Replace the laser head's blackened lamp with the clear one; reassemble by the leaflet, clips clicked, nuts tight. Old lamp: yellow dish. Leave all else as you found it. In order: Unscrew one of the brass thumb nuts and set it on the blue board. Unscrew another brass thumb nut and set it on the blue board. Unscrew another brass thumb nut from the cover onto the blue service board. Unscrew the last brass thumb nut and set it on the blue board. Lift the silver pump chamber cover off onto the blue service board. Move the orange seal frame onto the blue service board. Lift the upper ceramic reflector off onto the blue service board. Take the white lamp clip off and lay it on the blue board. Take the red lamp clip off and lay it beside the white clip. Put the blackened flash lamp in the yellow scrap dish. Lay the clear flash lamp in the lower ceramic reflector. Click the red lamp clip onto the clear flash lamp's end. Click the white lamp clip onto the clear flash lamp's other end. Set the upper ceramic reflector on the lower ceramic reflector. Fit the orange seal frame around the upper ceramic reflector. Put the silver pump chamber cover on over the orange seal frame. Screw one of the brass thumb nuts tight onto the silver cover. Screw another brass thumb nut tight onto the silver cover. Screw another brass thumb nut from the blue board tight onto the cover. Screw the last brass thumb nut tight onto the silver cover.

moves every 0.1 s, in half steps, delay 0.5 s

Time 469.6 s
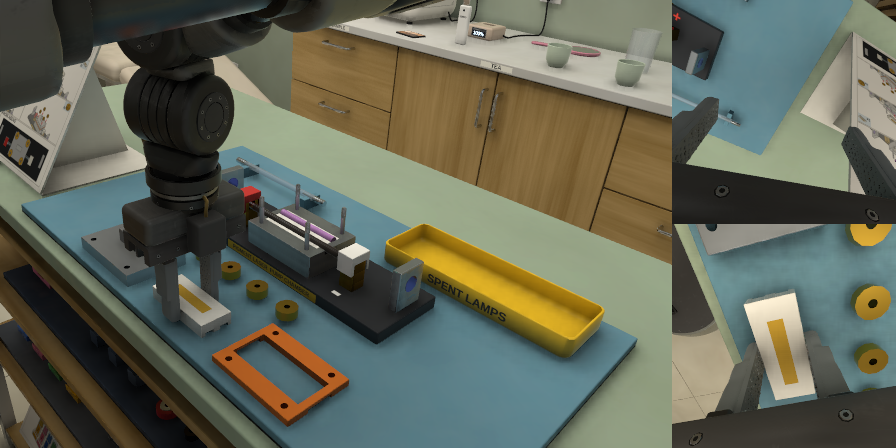C528 R467599380500600500570500571037e512503349 L434544453500600500413500549110e380473418

hold
R498496500
R498486498
R500474500
R500464500
R512452504
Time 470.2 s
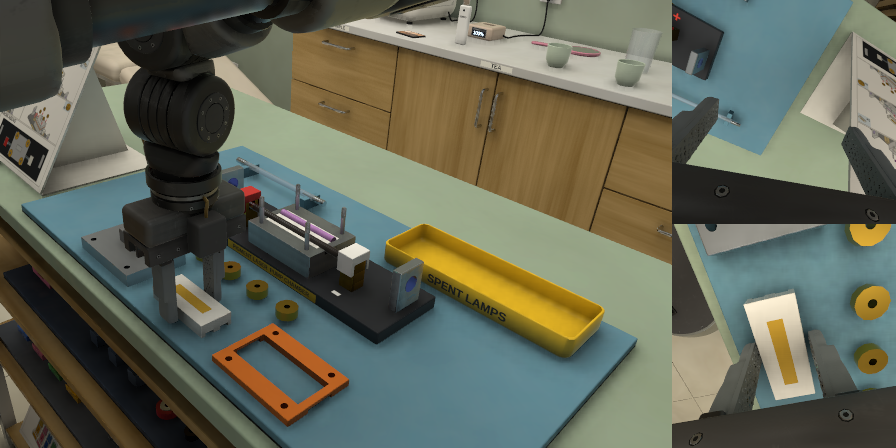C528 R468600380500600500570500571044e512503349 L434544453500600500413500549110e380473418

R531436507e509448469
R557430513
R580438517
R594452521
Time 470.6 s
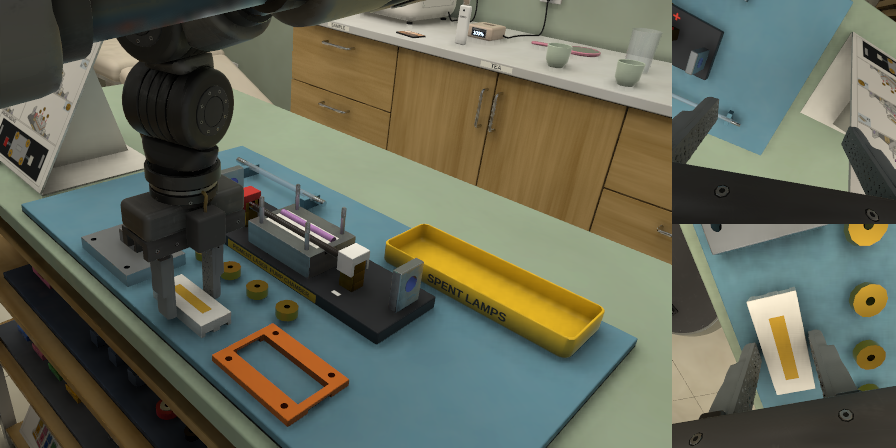C528 R468596380500600500570500571044e512500348 L434544453500600500413500549110e380473418

R602464522
R605472525
R607480525
R602496522
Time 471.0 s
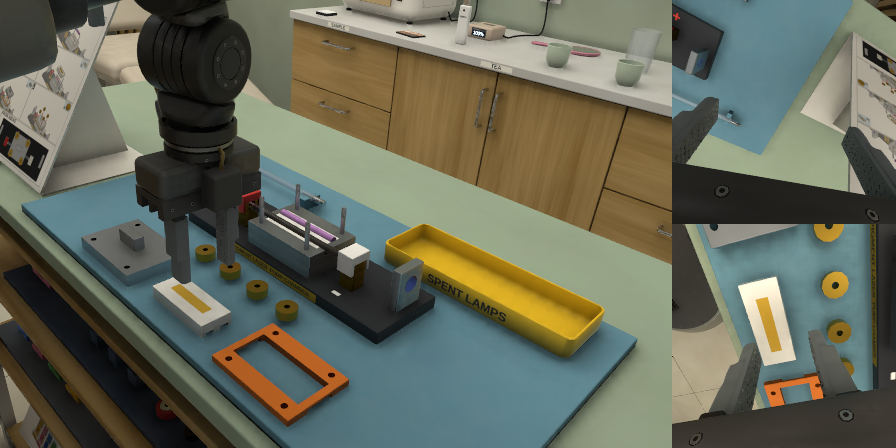C528 R473586381500600501570500571044e514492343 L434544453500600500413500549110e380473418

R590514521
R565526514
R531526509
R508518503500500498500
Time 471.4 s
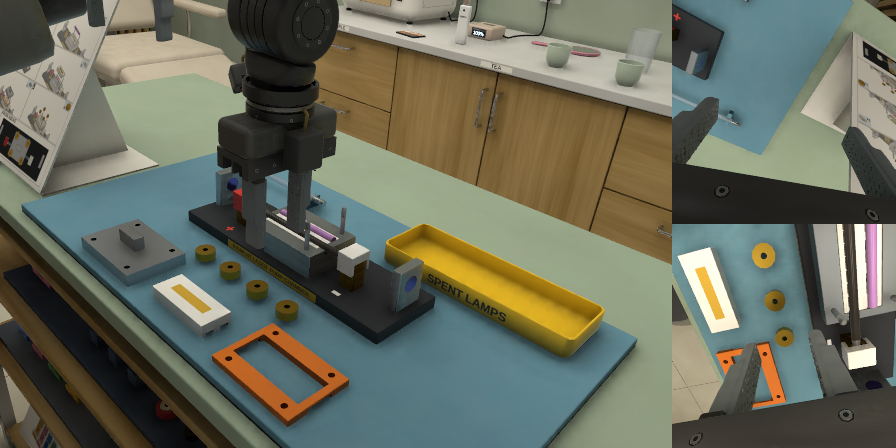C528 R492578386499600500570500571044e518489334 L435544453500600500413500549110e380473418

R498510500
hold
hold
hold
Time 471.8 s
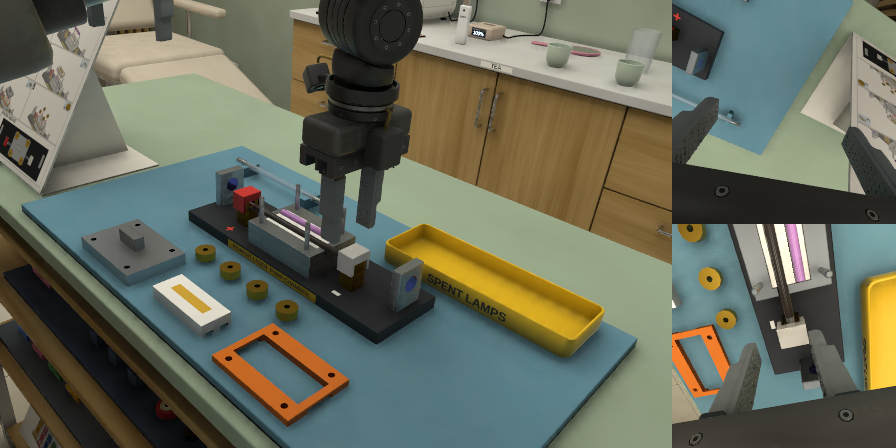C528 R510580390499600500570501571044e520492333 L435544453500600500413500549110e380473418

R500514500e497500504
R498526500
R498530500
R498526500
